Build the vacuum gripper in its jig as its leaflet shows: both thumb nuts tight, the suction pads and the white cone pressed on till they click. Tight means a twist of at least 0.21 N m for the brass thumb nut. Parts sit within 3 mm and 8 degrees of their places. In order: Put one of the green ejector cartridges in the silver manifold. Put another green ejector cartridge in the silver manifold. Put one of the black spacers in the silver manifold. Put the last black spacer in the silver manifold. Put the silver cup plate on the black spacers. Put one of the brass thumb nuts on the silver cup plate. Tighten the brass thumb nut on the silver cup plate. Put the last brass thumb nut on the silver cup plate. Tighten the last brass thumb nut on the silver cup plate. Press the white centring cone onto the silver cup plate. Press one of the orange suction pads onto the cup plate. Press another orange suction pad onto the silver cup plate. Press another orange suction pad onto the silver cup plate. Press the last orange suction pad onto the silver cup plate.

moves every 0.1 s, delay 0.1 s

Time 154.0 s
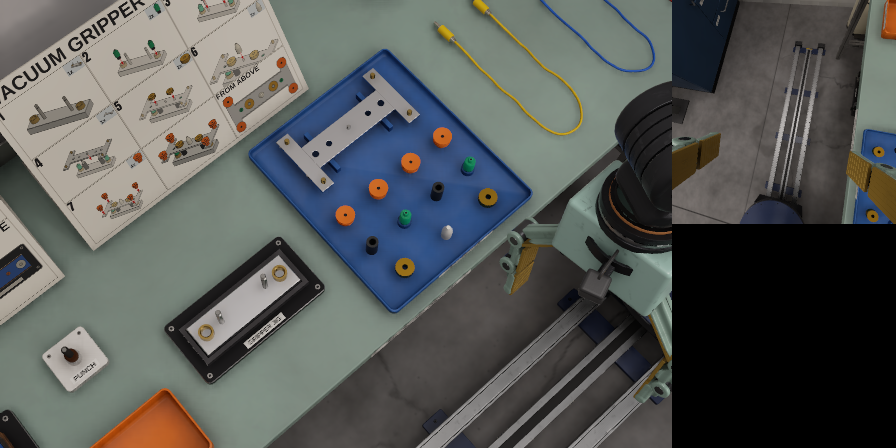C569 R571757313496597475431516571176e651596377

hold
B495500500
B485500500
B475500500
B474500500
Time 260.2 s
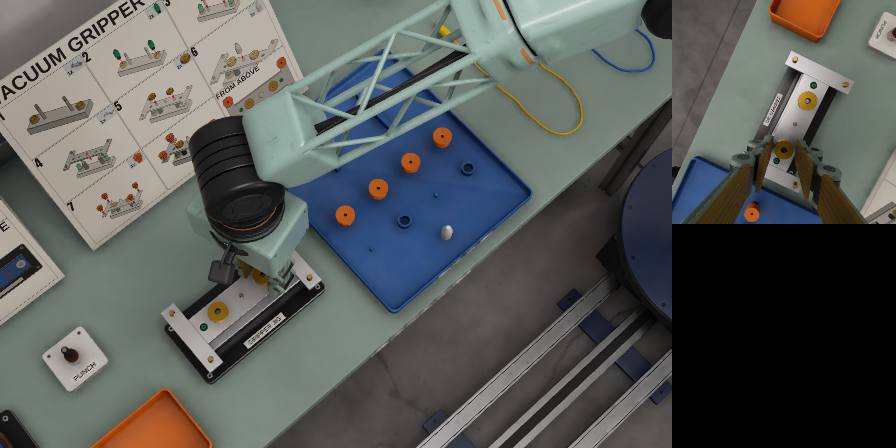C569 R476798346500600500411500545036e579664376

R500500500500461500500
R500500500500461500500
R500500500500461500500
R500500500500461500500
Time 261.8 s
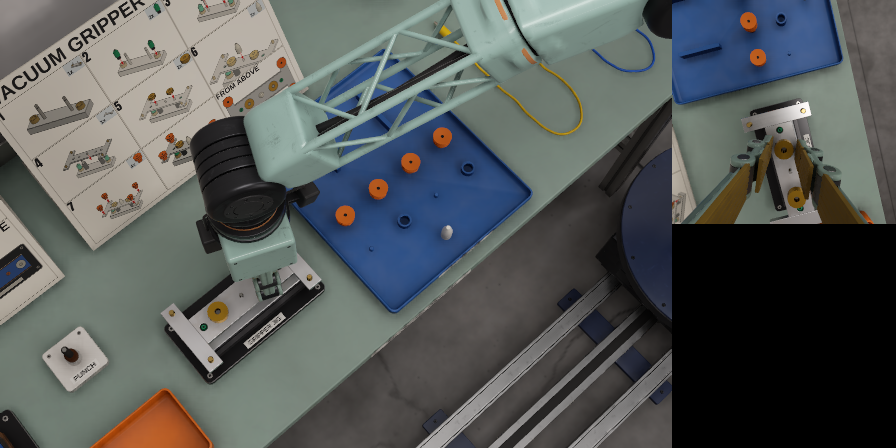C569 R477798346500600500539500408036e580664376

R500500500500461500500
R500500500500461500500
R500500500500460500500
R500500500500460500500
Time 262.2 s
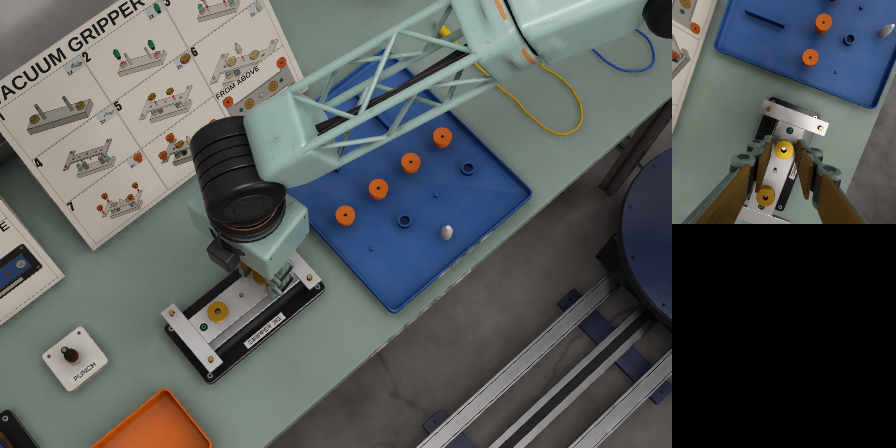C569 R477798346500600500585500447036e580664376

R500500500500461500500
R500500500500461500500
R500500500500461500500
R500500500500461500500
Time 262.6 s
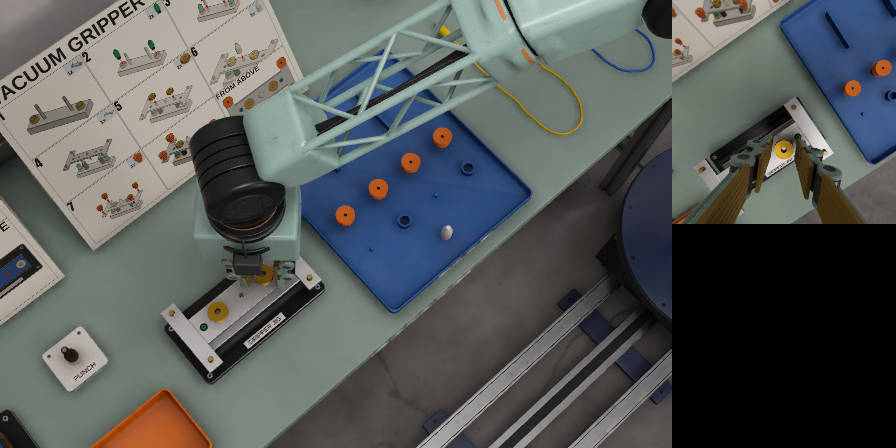C569 R477798346500600500600500505036e580664376

R500500500500461500500
R500500500500461500500
R500500500500461500500
R500500500500461500500
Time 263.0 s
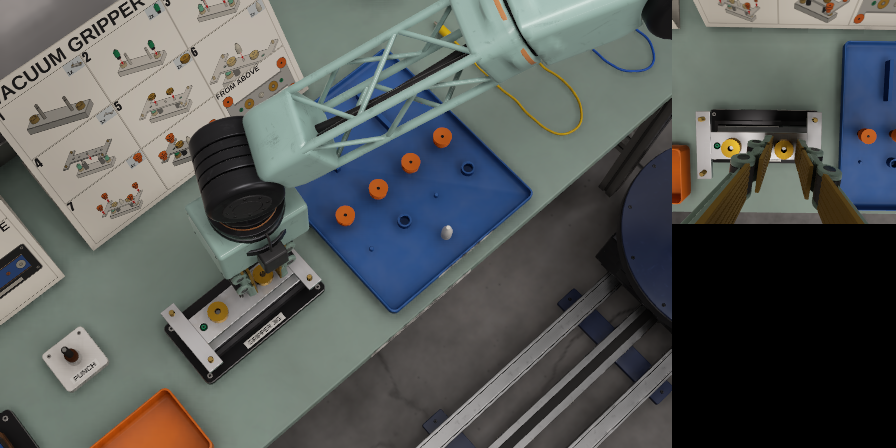C569 R476798346500600500579500561036e579664376

R500500500500461500500
R500500500500461500500
R500500500499461500500
R500500500499461500500
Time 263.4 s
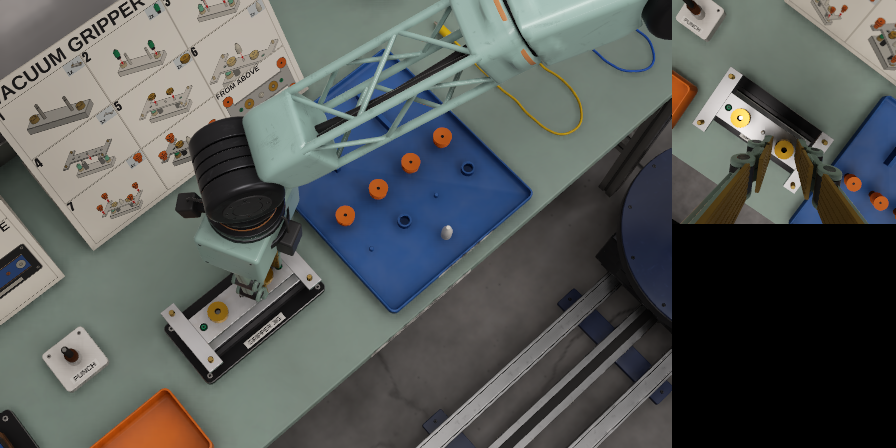C569 R476798346500600500530500595036e579664376

R500500500500466500500
R500500500500481500500
R500500500
hold
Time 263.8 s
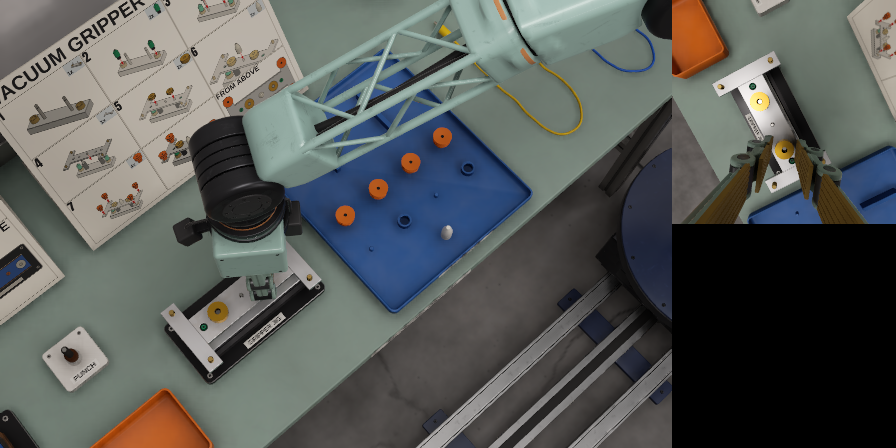C569 R476798346500600500490500599036e579664376

R500500500500501500479
R500500500
hold
hold
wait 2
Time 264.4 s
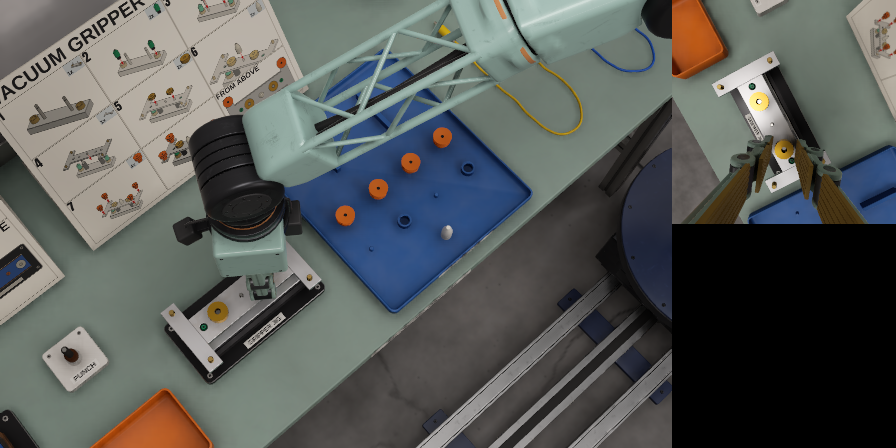C569 R476798346500600500491500600036e579664377

hold
hold
R500500500500505500500
R500500500500520500500
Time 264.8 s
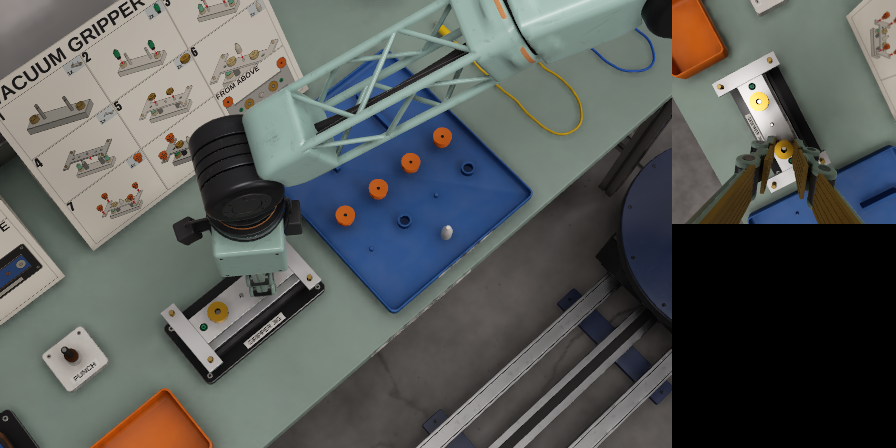C569 R476798346500600500492500600027e579664377

R500500500500533500500
R500500500500538500500
R500500500500539500500
R500500500500539500500
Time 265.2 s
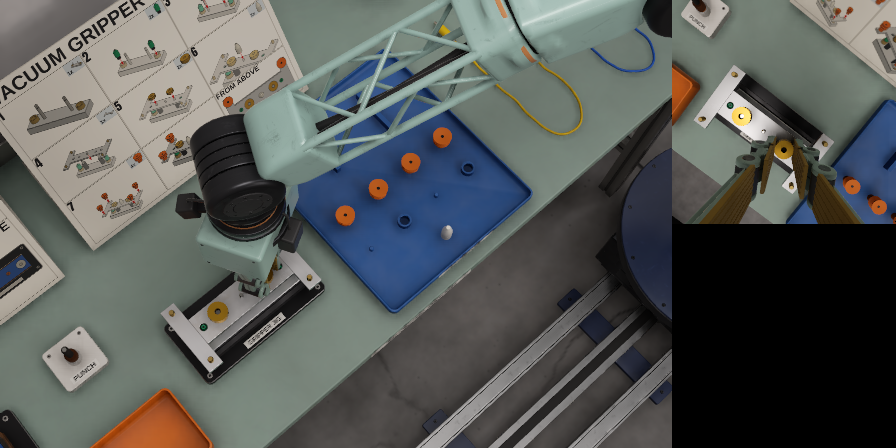C569 R477798346500600500540500591026e580664377

R500500500500539500500
R500500500500539500500
R500500500500539499500
R500500500500539499500
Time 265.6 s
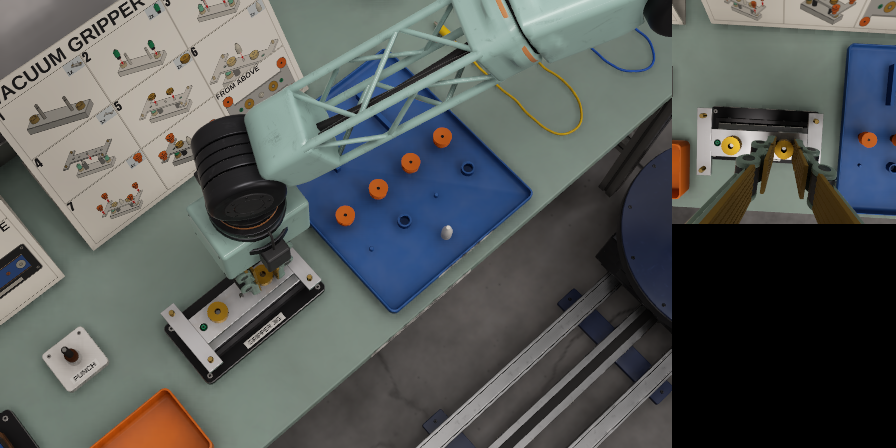C569 R477798346500600500585500552026e580663377

R500500500500539500500
R500500500501539500500
R500500500500539499500
R500500500500539500500
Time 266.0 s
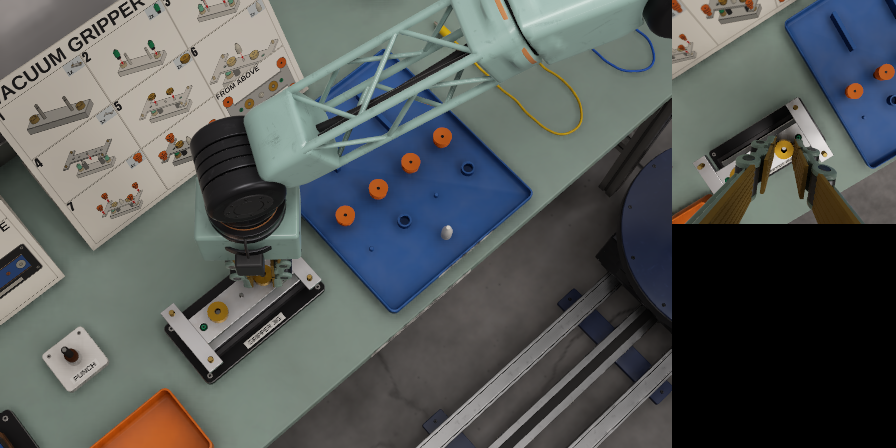C569 R476798346500600500600500494026e580664376

R500500500500539500500
R500500500500539500500
R500500500500539500500
R500500500500539500500
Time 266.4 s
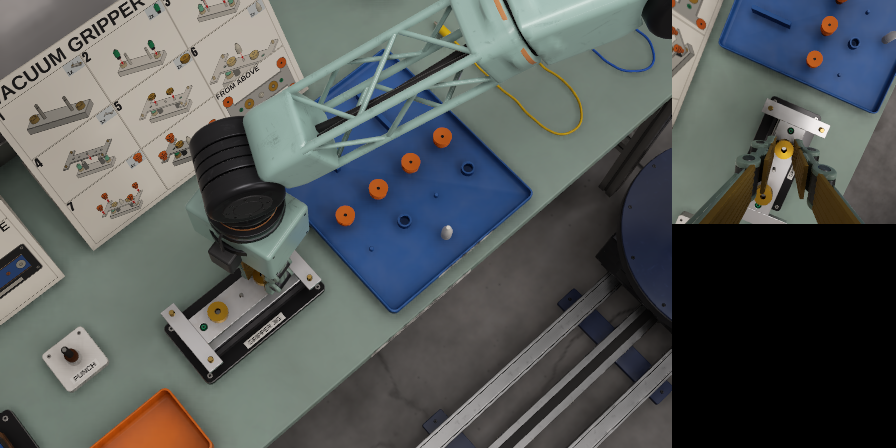C569 R476798346500600500579500438026e580664376

R500500500500539500500
R500500500500539500500
R500500500500539500500
R500500500500539500500
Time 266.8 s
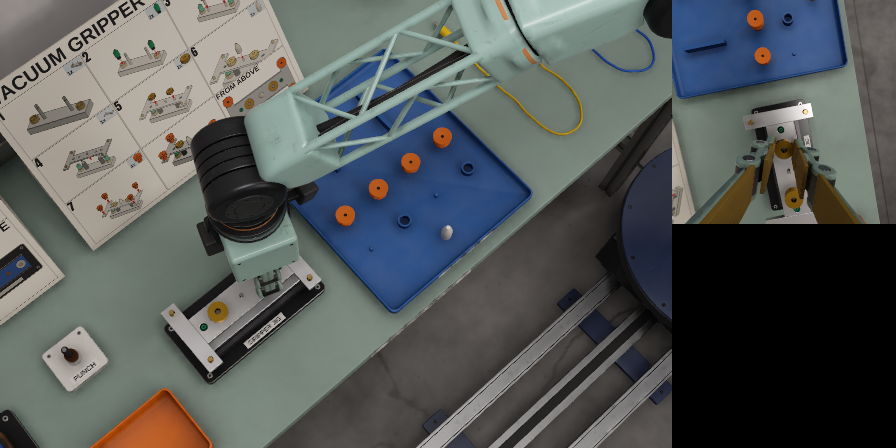C569 R476798346500600500530500404026e580664376

R500500500500539500500
R500499500500539500500
R500499500500539500500
R500499500500539500500
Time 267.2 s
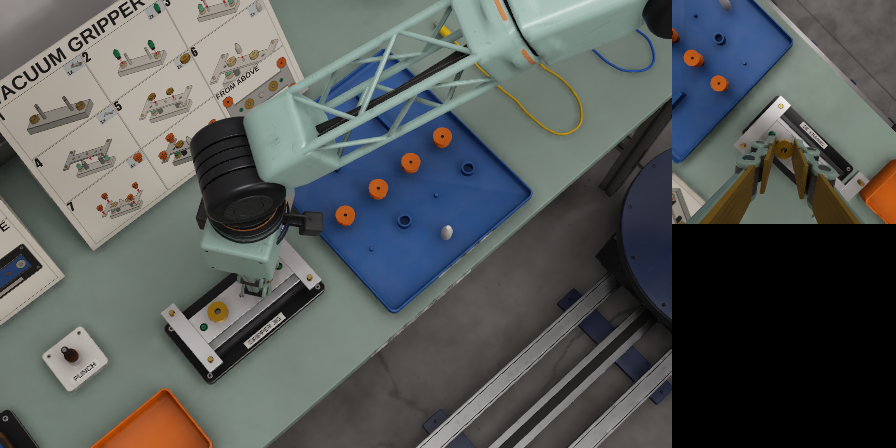C569 R476798346500600500470500405026e580664376

R500499500500539500500
R500499500500539500500
R500499500500539500500
R500499500499539500500
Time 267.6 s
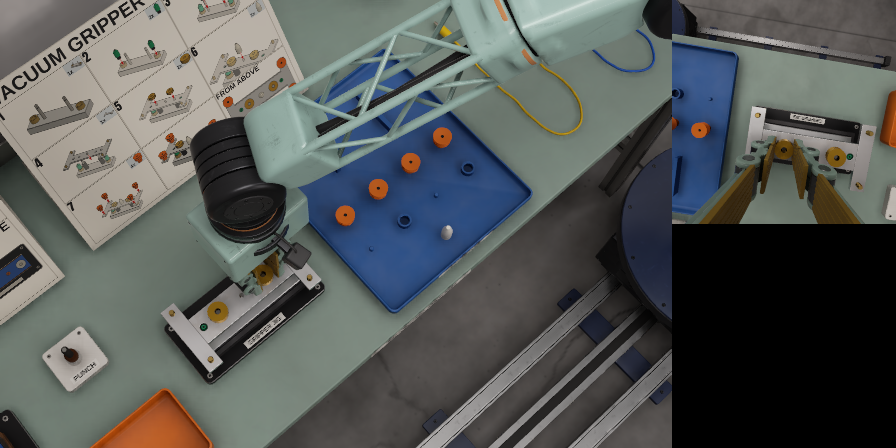C569 R476798346500600500421500439026e580664376

R500499500499539500500
R500499500500538500500
R500499500500539500500
R500499500500539500500
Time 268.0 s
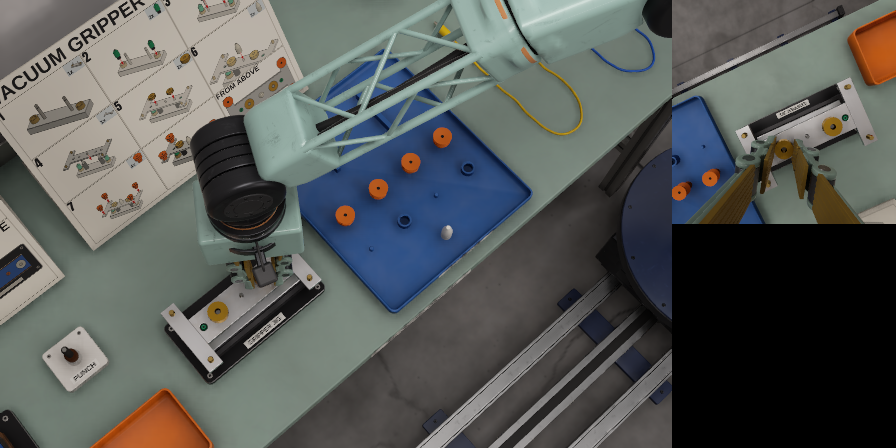C569 R477798346500600500400500494026e580664377

R500499500500539500500
R500499500500539500500
R500499500500539500500
R500499500500539500500
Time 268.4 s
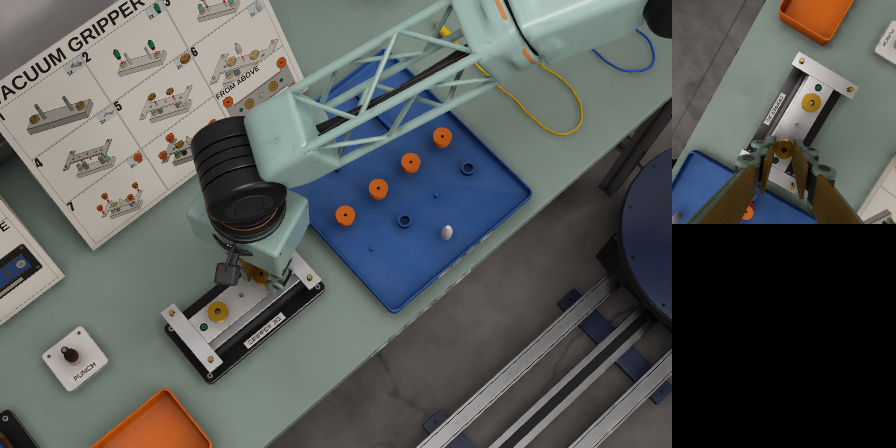C569 R477798346500600500415500552026e580664376

R500499500500539500500
R500499500500534500500
R500499500500519500500
hold
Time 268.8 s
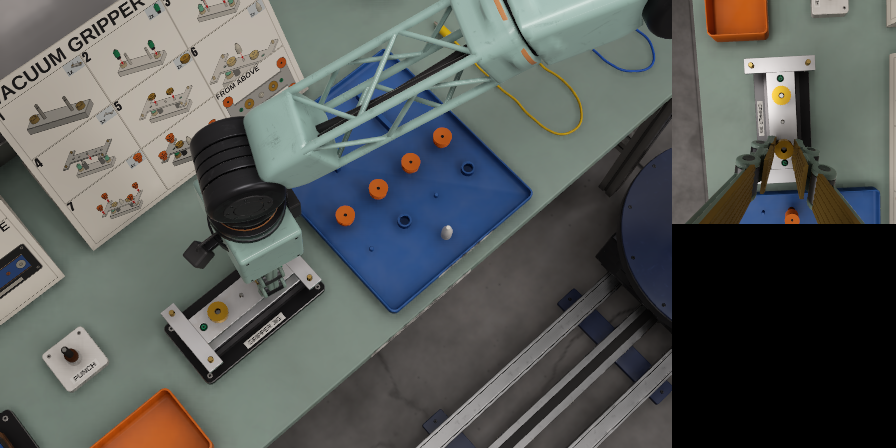C569 R477798346500600500453500588026e580664376

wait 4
R500498500
hold
hold
R500498500500500500510
R500498500500500500509
hold
hold
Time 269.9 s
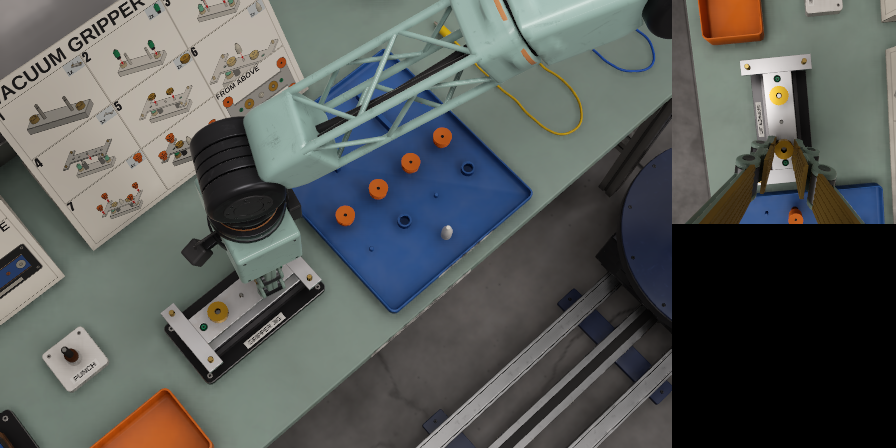C569 R476798346500600500454500589029e580664376

R500501500500498500500
R500501500500491500500
R500501500500482500500
R500501500500471500500
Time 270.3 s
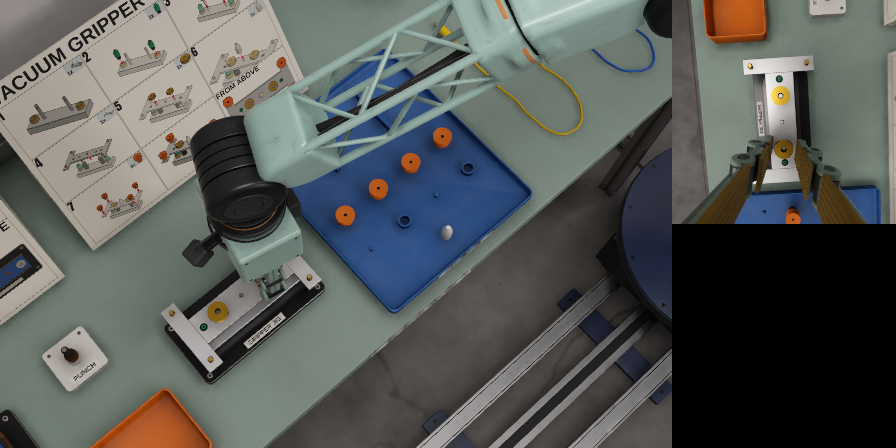C569 R476797346500600500449500586036e580664376

R500501500500463500500
R500500500500461500500
R500500500500461500500
R500500500500461500500
